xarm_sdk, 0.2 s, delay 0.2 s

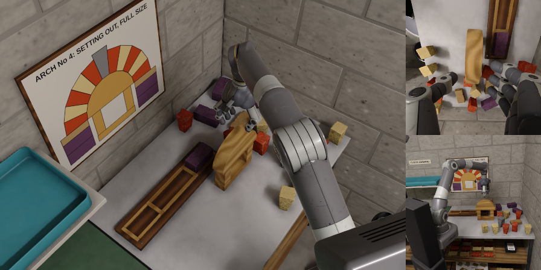R 694 -2 322, 0 1 -100, 88 47 0, 64, tips 0 -44 176, 30 43 178, 0 43 178, -30 43 178. Base. Camera -118 476 1376, 59 -25 -77, -40 -92 -1
arm.set_servo_cartesian([693.7, -2.4, 321.9, 179.9, -0.3, 118.2])
arm.set_gripper_position(357)
arm.move_thumb(0.0, -44.5, 175.8)
arm.move_index(30.3, 42.7, 178.3)
arm.move_middle(0.0, 42.7, 178.2)
arm.move_ring(-30.3, 42.8, 178.1)
base.move(0.0, 0.0, 0.0)

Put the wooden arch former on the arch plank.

arm.set_servo_cartesian([693.8, -2.1, 285.9, 179.9, -0.3, 118.2])
arm.set_gripper_position(358)
arm.move_thumb(0.0, -44.3, 175.7)
arm.move_index(30.3, 42.7, 178.2)
arm.move_middle(0.0, 42.8, 178.1)
